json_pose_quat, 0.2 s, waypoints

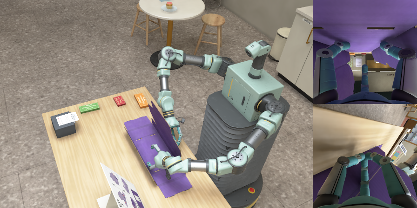R 496 27 849, 9 77 -63, 28 59 76, 1, tips 0 -8 147, 8 4 147, -7 3 147. L 634 50 835, 4 -79 -62, 86 34 -38, 81, tips 0 49 147, 41 -24 146, -42 -24 146. Base. Camera 1122 950 2127, -35 -66 -67, -90 44 4
{"right": {"position": [0.496, 0.027, 0.849], "rotation": [0.022, -0.146, -0.891, -0.429], "gripper": 0.001, "thumb": [0.000, -0.008, 0.147], "index": [0.008, 0.004, 0.147], "middle": [-0.007, 0.003, 0.147]}, "left": {"position": [0.634, 0.050, 0.835], "rotation": [0.230, 0.438, 0.785, -0.373], "gripper": 0.081, "thumb": [0.000, 0.049, 0.147], "index": [0.041, -0.024, 0.146], "middle": [-0.042, -0.024, 0.146]}, "base": [0.000, 0.000, 0.000]}

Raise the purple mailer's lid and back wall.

{"right": {"position": [0.525, 0.033, 0.847], "rotation": [0.038, -0.164, -0.928, -0.333], "gripper": 0.000, "thumb": [0.000, -0.007, 0.146], "index": [0.007, 0.004, 0.146], "middle": [-0.006, 0.002, 0.146]}, "left": {"position": [0.633, 0.050, 0.826], "rotation": [0.224, 0.439, 0.786, -0.374], "gripper": 0.092, "thumb": [0.000, 0.055, 0.147], "index": [0.053, -0.025, 0.147], "middle": [-0.043, -0.025, 0.146]}}
